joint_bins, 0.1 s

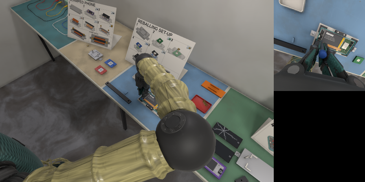R joints 135 46 31 106 -65 -62 -128, 718 -340 94, 0 0 -100, -23 -97 0, 8. Torso joints 547. Base. Camera 218 -550 856, 52 26 -81, 44 -90 -1

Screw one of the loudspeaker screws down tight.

125 132 133 128 124 124 90 15 128 128 128 128
